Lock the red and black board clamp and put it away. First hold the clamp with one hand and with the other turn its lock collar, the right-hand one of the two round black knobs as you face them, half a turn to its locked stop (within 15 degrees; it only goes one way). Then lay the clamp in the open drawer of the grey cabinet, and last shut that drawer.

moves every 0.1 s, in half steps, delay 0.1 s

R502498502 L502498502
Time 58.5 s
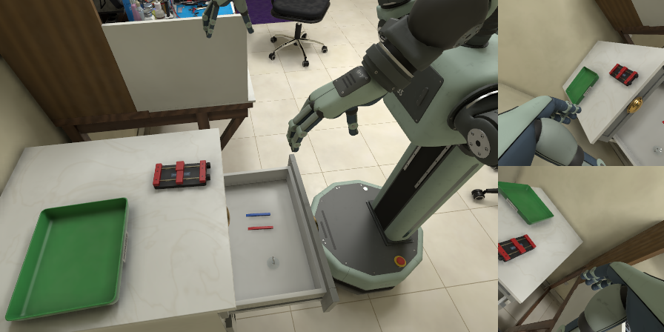C552 R487577412500600500401500486080t513490603i518589604m503590605r489590602e571529454 L527578327500600499599500514081t513510603i518411604m503411605r489410602e606538295

hold
Li501500500r500509501
Lm501500500r500536496
Li502500500m502500500r502554473
Lr502544457
Lr502521462
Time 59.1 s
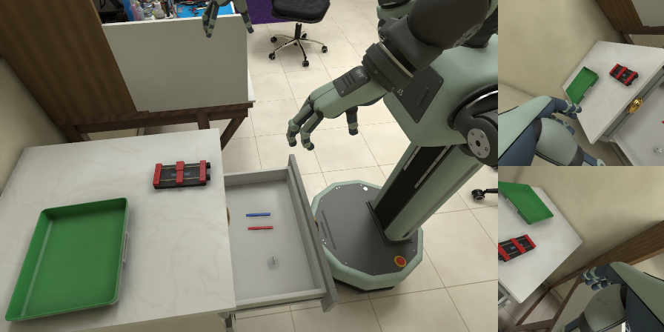C552 R487577412500600500401500486080t513490603i518589604m503590605r489590602e571529454 L527578327500600499599500514081t513510603i519411604m504411605r489446597e606538295

hold
hold
R502504498500498502500 Li500501501r500499495
R494522482504486506500 L502500502t500497501i500506501m500504500
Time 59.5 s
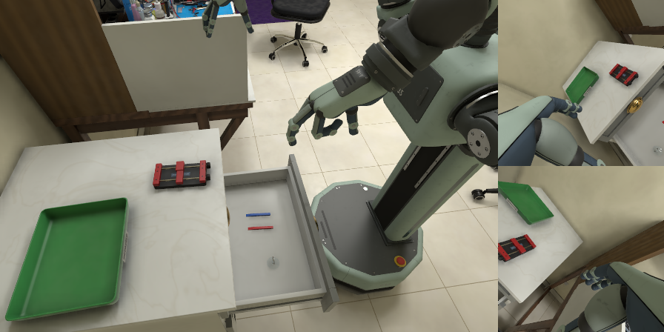C552 R487577412500600500401500486080t513490603i518589604m503590605r489590602e571529454 L527578327500600499599500514081t513511603i520411604m505411605r491467559e606538295

R485542464510472512500 L500500504500500502500t500493501i500510501m500507500
R477558450516460518500 Lt500490501i500511500m500510500
R471566443518454522500 L498500504500502502500t500489500m500511500
R471570441518452522500 L500500504500502502500t500489500i500506499m500511500
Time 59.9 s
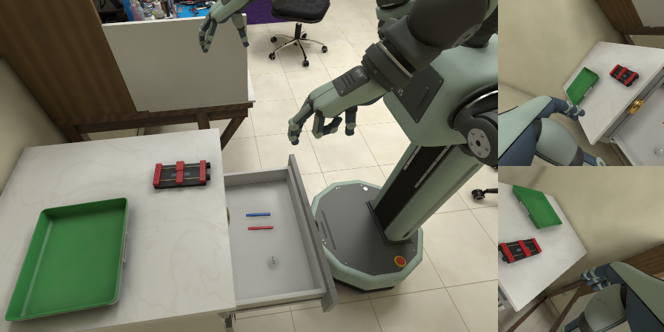C552 R484585405491599506405494469080t513490603i518589604m503590605r489590602e568531453 L527578328500600499599501514072t513504605i520422606m505417605r491466555e606538295

R471572439518450522500 L500498506500500504500t500489500m500511500
R471572439516450522500 L500498506t500495500i500505500m500505500
R473570441516450522500 L500498504500500502500i500501500m500501500
R471570443518452524500 L500500504500502502500t500490499i500506500m500504499r500500499
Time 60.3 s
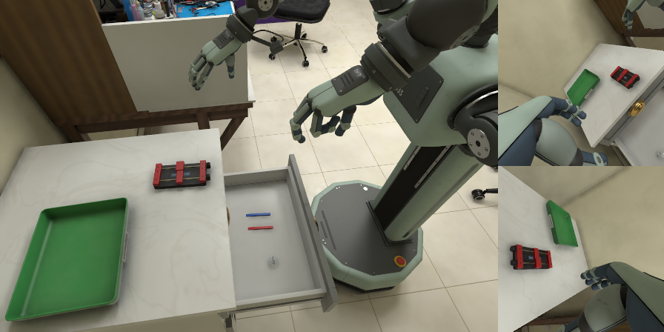C552 R477600392472595512424486436080t513490603i518589604m503590605r489590602e559537448 L526578328498600500599502514050t513492605i520428605m505430605r491466555e606539294

R471572441518450524500 L500500504t500499500i500501500m500502500r501500500
R471572441518450522500 L500500504502500502500t500494500i500504500m500504500
R471572443516450522500 L500498506t500503500i501500500m500499500r500500501
R471572443516452522500 L500498506500500502500m500499500
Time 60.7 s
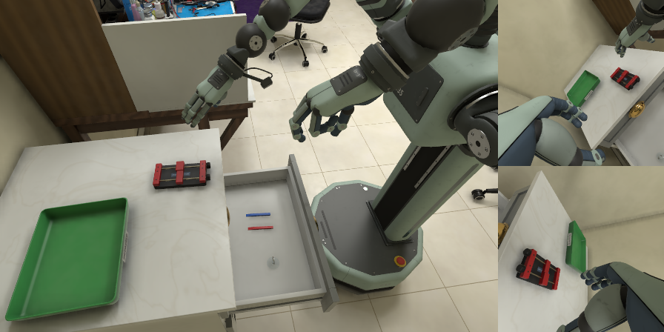C552 R470615380453587510455486412080t513490603i518589604m503590605r489590602e550546441 L526579329496600500599504513044t513488604i520431605m505432605r492466555e606539294

R471570445518452522500 Li500499500
R473564449516454522500 L500500504500502502500
R477558454514458520500 L500500504
R481548462512466516500 L500500504
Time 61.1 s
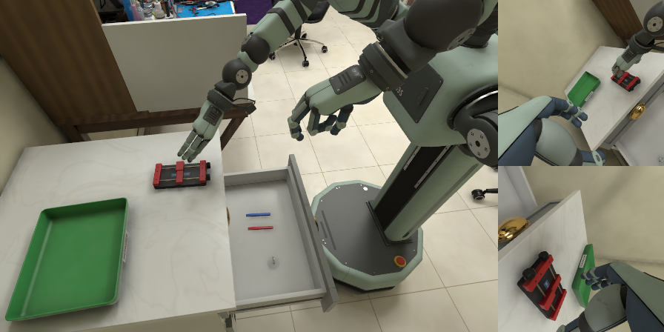C552 R462629367437578501489493401080t513490603i518589604m503590605r489590602e542560432 L525579329495600500599505512046t513490604i520432605m505431605r492466556e606539294

R485538472510474512500 L500498506500500502500
R492520486504486506500
hold
hold
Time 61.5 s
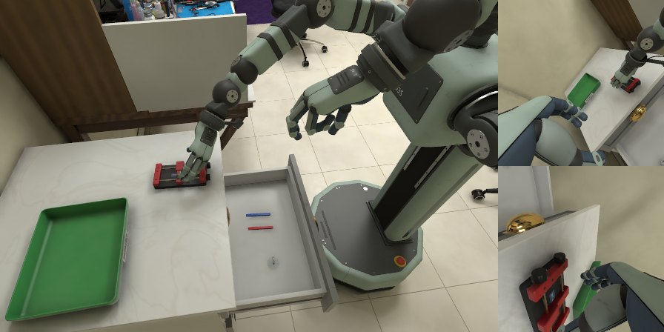C552 R459638360431572494509500400080t513490603i518589604m503590605r489590602e538571427 L525579330494600501599506512046t513490604i520431605m505431605r492466556e606539294

hold
hold
hold
R502498504
R504498506 L504498504
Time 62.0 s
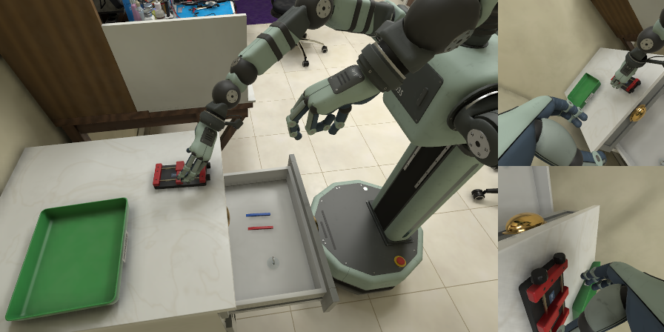C552 R459638360431572494509500400080t513490603i518589604m503590605r489590602e538571427 L525579330494600501599506512046t513490604i520431605m505431605r492466556e606539294

hold
hold
hold
hold
R492512498
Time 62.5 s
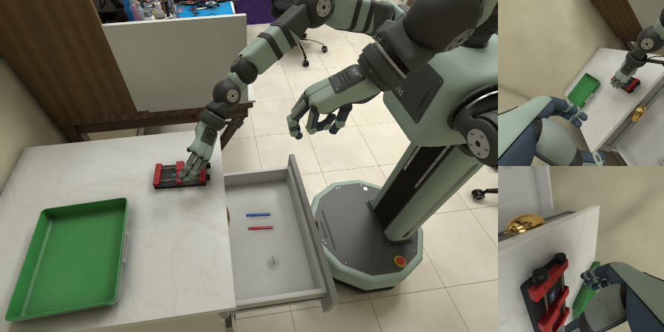C552 R459637361431572494509500400080t513490603i518589604m503590605r489590602e538571428 L525579330494600501599506512046t513490604i520431605m505431605r492466556e606539294

R482526496502498502500
R478534496
R480532498
R484526500
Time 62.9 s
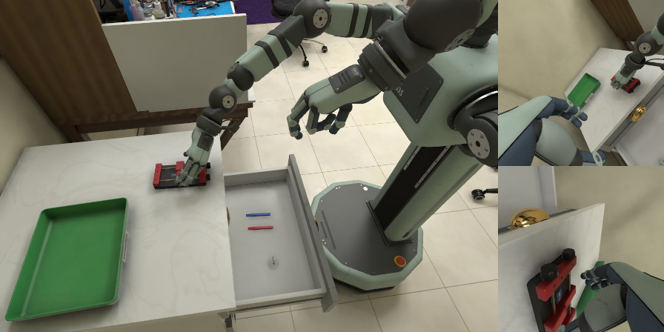C552 R456642360431572494510501400080t513490603i518589604m503590605r489590602e537578425 L525579330494600501599506512046t513490604i520431605m505431605r492466556e606539294

R490518502
R496508502
hold
hold
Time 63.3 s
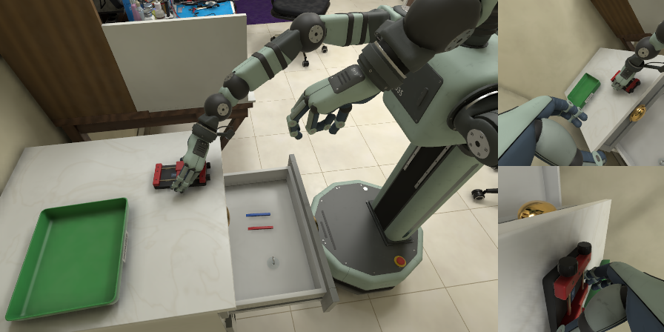C552 R453647360431572494510501400080t513490603i518589604m503590605r489590602e536585424 L525579330494600501599506512046t513490604i520431605m505431605r492466556e606539294

hold
Rt500503501i500497501m500497500r500497500 Lt500496500i500503500m500503500
Rt500505501i500495501m500495500r500495500 Lt500494500i500507500m500507500
R502498502498500498500m500495500r500495500 Li500510500m500510500
Rt500499500i500495500m500495500r500495500 Lt500496500i500505500m500505500
Ri500495500m500495500r500495500 Lt500496500i500504500m500504500
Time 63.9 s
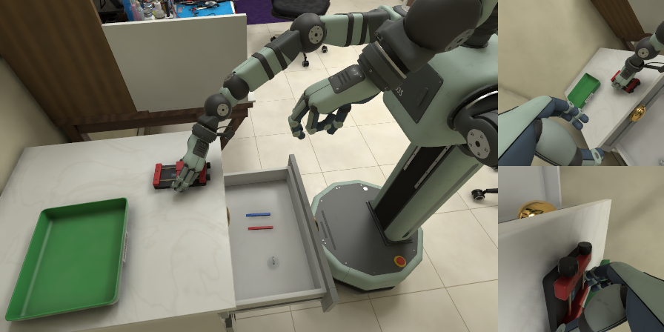C552 R453647359431572493510500400078t513494604i518584605m503585605r490585602e536585424 L525579330494600501599506512035t513485604i520438605m505438605r492466556e606539294

Ri500495500m500495500r500495500
Ri500495500m500495500r500495500 Lt500496500
Ri500495500m500495500r500495500 Li500502500m500502500
Ri500499500m500495500r500495500 Lt501488497i499507498m500506498r500500498
